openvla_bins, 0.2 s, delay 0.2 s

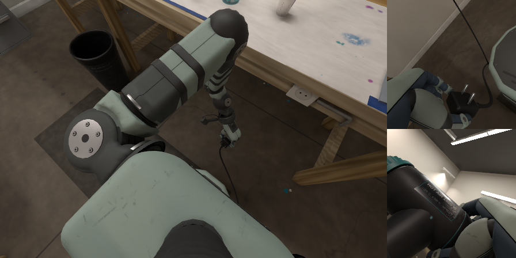R 389 194 229, -51 -24 83, -14 -93 -35, 59, tips 13 5 104, 19 82 106, 3 72 105, -12 68 104. L 144 55 699, -9 48 87, -68 -67 30, 20, tips 12 -16 105, 13 -61 105, 5 -38 54, -9 -35 48. Base. Head 39 67. Camera 1235, -1 -39 -92

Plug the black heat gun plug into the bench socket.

127 124 118 128 128 128 139 128 128 128 128 128 128 128 128 128 128 128 128 128 124 118 128 128 128 17 128 128 128 128 128 128 128 128 128 128 128 128 128 128 128 128 128
